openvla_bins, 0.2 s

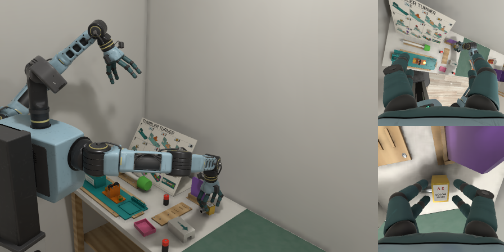R 95 361 1549, -1 92 39, 80 -23 56, 46, tips 19 -31 131, 19 31 131, -19 31 131, -19 -31 131. L -276 -214 1454, 41 78 47, 83 -11 -55, 112, tips 19 66 131, 19 -66 131, -19 -66 131, -19 66 131. Base. Camera 1697, 7 -93 -35

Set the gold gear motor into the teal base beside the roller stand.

127 128 128 128 128 128 64 128 137 128 128 118 128 128 118 128 128 137 128 128 128 128 128 128 128 255 128 128 128 128 128 128 128 128 128 128 128 128 128 128 128
